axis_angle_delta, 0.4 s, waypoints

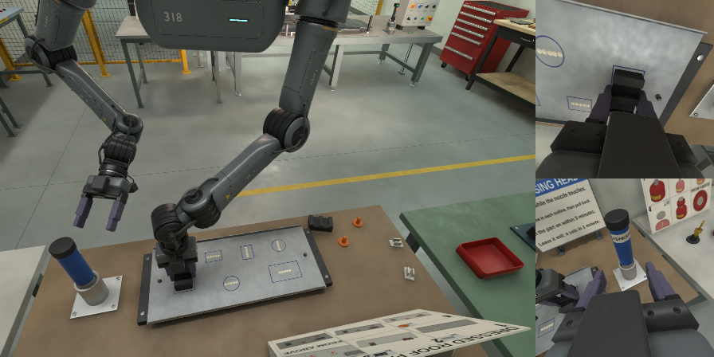R 283 -294 181, 89 -11 -45, -12 -99 0, 72. L 335 -86 45, 0 1 -100, 20 -98 0, 44. Base. Camera 751 101 758, -75 5 -66, 2 100 5

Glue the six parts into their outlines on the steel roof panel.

right position: 0.0 0.0 0.0; rotation: -0.03 0.15 0.99 0.4
left position: 0.0 0.0 -0.3; rotation: -0.72 -0.69 0.03 0.1; gripper: 5.5
base: 0.0 0.0 0.0
